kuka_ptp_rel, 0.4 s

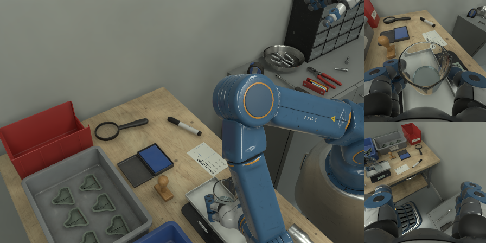R joints -6 -8 -3 127 41 41 5, 391 -84 377, 40 70 -59, 85 -53 -5, 115, tips 0 -72 116, 15 70 117, -15 70 117. L joints 50 43 -56 131 82 96 -98, 175 436 85, 85 -23 -47, -27 -96 0, 62, tips 0 44 116, 15 -42 117, -15 -40 118. Torso joints 263. Camera -191 842 874, 59 -42 -69, -58 -82 0

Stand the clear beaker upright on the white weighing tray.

L: PTP_REL {A1 -0.11, A2 -0.12, A3 -0.08, A4 0.06, A5 -0.04, A6 -0.03, A7 0.07}
L: GRIP(66.0)
L: SET_thumb({thumb_x 0.0, thumb_y 13.1, thumb_z 1.7})
L: SET_index({index_x 0.2, index_y -10.8, index_z 1.5})
L: SET_middle({middle_x 0.0, middle_y -10.0, middle_z 1.5})
